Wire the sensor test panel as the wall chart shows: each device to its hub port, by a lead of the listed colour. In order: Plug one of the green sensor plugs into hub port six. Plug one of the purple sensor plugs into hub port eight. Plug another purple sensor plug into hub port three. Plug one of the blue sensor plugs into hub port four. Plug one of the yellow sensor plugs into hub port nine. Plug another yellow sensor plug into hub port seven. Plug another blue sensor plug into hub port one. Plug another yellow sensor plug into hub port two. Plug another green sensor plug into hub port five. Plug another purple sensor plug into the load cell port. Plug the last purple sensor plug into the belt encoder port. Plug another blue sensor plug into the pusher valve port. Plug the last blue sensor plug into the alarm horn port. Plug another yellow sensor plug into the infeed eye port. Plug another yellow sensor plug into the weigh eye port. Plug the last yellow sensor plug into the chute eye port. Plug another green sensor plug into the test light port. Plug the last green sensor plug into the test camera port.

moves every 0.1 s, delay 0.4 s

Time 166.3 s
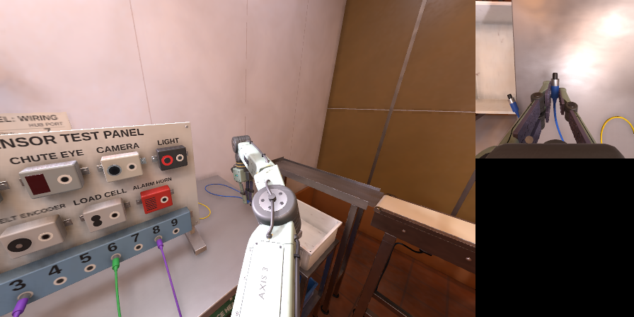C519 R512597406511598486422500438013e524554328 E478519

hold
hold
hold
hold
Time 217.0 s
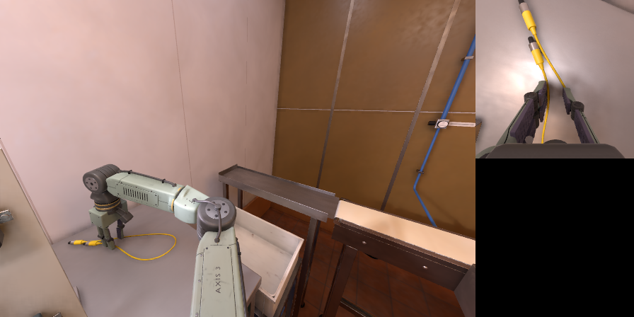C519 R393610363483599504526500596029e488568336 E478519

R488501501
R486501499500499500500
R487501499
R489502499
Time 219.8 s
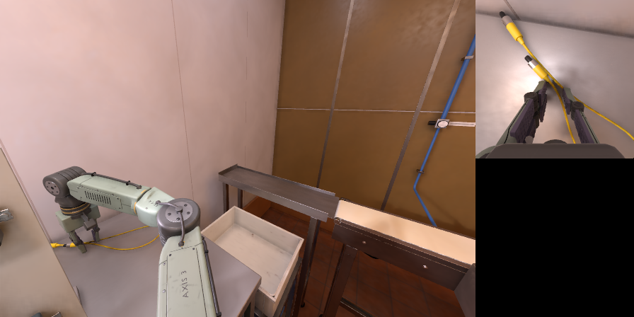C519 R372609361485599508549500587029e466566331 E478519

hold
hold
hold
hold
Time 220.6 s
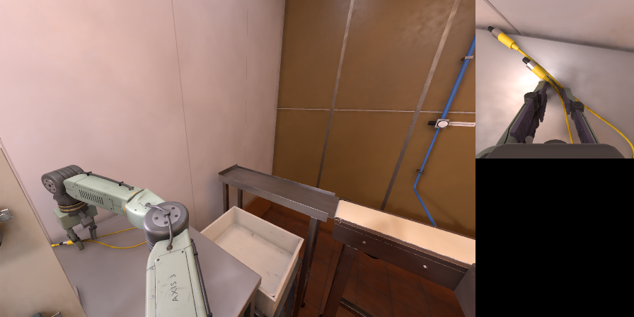C519 R368609363485598508549500587029e461566329 E478519

R501478500
R500491500
R500498500
R500499500
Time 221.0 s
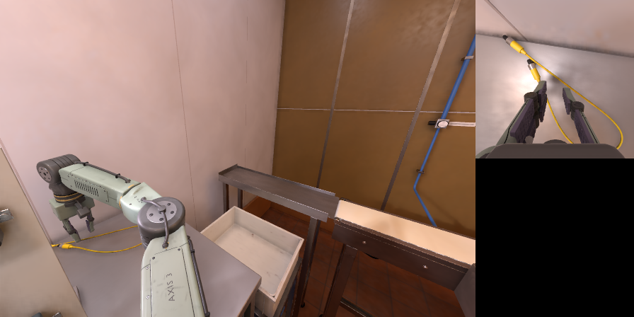C519 R368599363485598508549500587029e460562327 E478519

hold
hold
hold
hold
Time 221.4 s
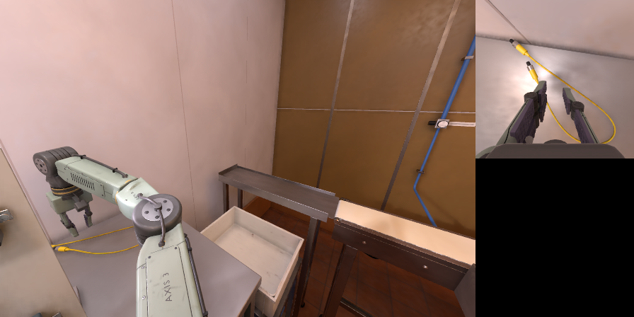C519 R368595363485598508549500587029e459559326 E478519

hold
hold
hold
hold
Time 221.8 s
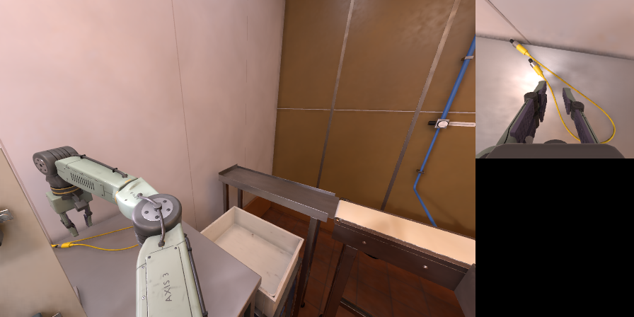C519 R368595363485598508549500587029e459559326 E478519

hold
hold
hold
hold
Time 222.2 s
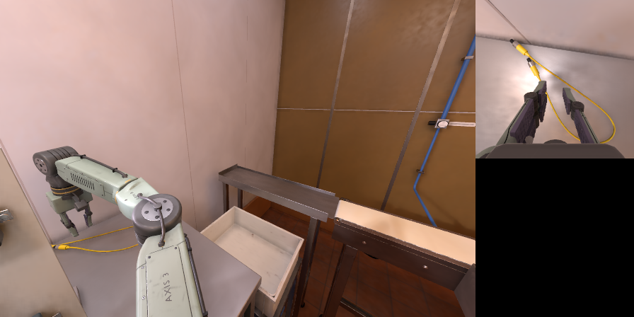C519 R368595363485598508549500587029e459559326 E478519

hold
hold
hold
hold
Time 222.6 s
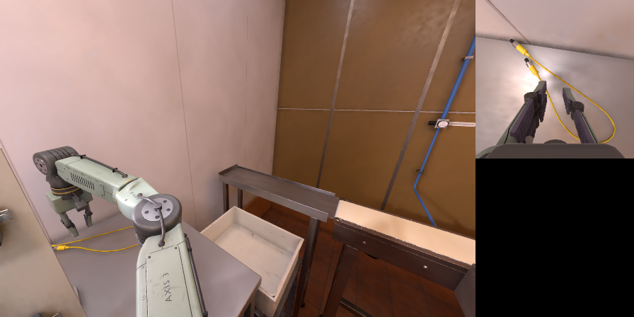C519 R368595363485598508549500587029e459559326 E478519

R506498503500496498500
R514496508499491496500
R525493515499486494500
R532492519498482492500
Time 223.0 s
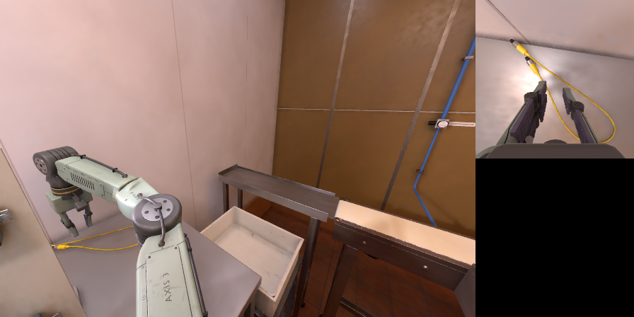C519 R368595363485598508549500587029e459559326 E478519

R528493517498484493500
R519496512499489495500
R510499506
hold
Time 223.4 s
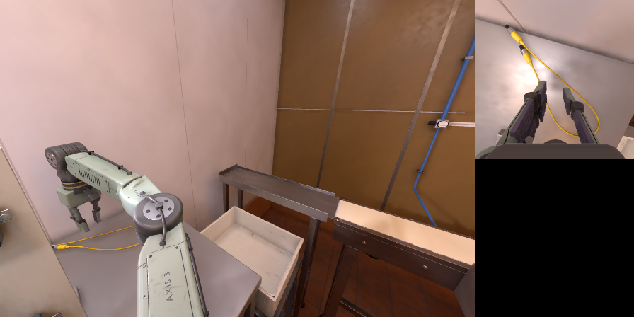C519 R376593367490599506535498594029e459558326 E478519

R500500500
hold
B500499501
B503495508
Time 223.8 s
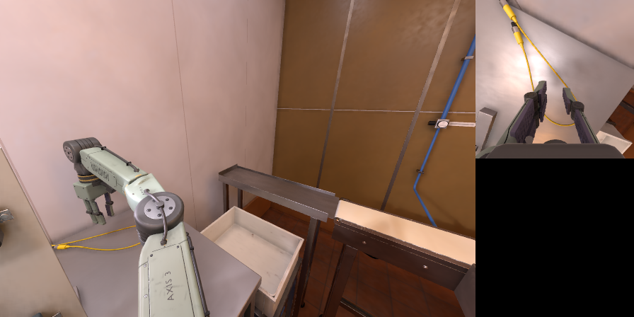C519 R383591372495600503522498597029e460558326 E478519

B507486521
B512477537
B516469549
B518466554
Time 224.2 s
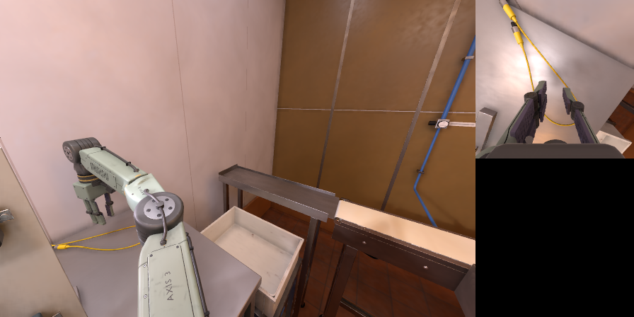C519 R383591372495600503523498597029e460558326 E478519

B519466555
B517469551
B513475540
B508484526
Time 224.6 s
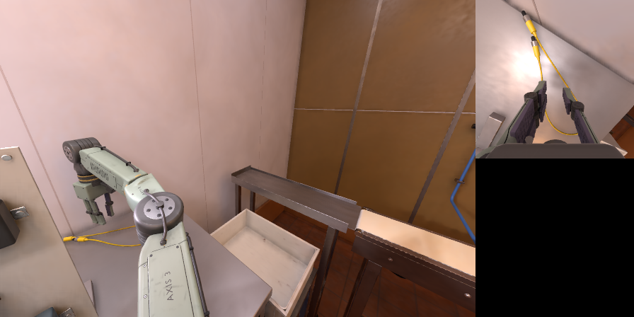C519 R383591372495600503523498597029e461558326 E478519

B504493511
hold
hold
hold
